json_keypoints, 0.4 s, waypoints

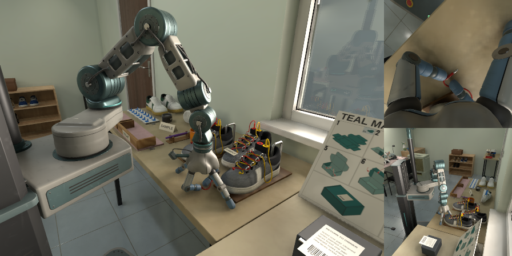R 304 -250 -11, 0 0 -100, 97 -23 0, 14, tips 0 -16 128, 129 0 133, 0 17 127, -129 0 133. Base. Camera -229 -583 456, 77 54 -35, 58 -82 0
{"arm": {"points": [304.0, -249.2, 108.6, 287.9, -245.7, -11.5, 320.8, -253.4, -11.3], "thumb": [0.0, -16.2, 128.0], "index": [129.1, 0.0, 132.8], "middle": [0.0, 16.5, 127.4], "ring": [-128.6, 0.0, 133.3]}, "base": [0.0, 0.0, 0.000]}

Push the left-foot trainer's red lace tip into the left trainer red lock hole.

{"arm": {"points": [304.5, -247.8, 95.6, 288.0, -243.6, -24.4, 320.9, -251.3, -24.5], "thumb": [0.0, -16.6, 127.8], "index": [127.4, 0.0, 134.5], "middle": [0.0, 16.4, 127.3], "ring": [-126.6, 0.0, 135.3]}}
